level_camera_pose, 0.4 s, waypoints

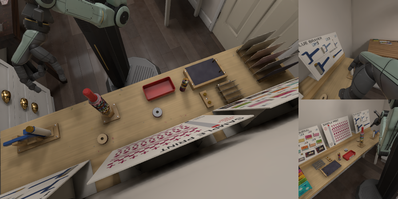R -366 442 240, 29 79 -54, -88 0 -47, 46, tips 20 12 148, 20 101 150, 8 53 90, -13 48 79. Base. Camera 740, -4 93 36, 100 4 0
R409611310529579446412500453046t500500500i500500500m500500500r500500500 B500500500

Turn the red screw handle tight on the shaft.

done
